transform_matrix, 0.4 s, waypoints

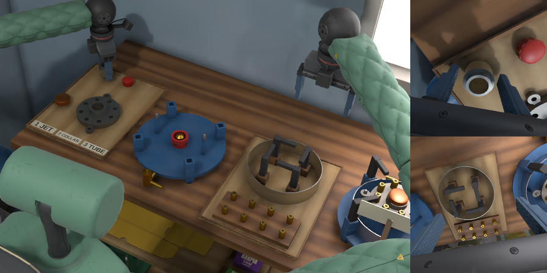R 678 -296 258, 0 0 -100, 0 -100 0, 110. L 755 394 32, 0 0 -100, -64 -77 0, 61. Camera -453 -546 1188, 65 32 -69, 47 -88 4
right matrix: 1.000 0.000 -0.002 0.678 0.000 -1.000 -0.001 -0.296 -0.002 0.001 -1.000 0.258; gripper: 0.110
left matrix: 0.769 -0.639 0.000 0.755 -0.639 -0.769 -0.001 0.394 0.001 0.001 -1.000 0.032; gripper: 0.061

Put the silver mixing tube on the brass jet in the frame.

right matrix: 1.000 0.000 -0.001 0.678 0.000 -1.000 0.000 -0.297 -0.001 0.000 -1.000 0.258
left matrix: 0.764 -0.645 -0.005 0.755 -0.645 -0.764 -0.002 0.394 -0.002 0.004 -1.000 0.032; gripper: 0.021
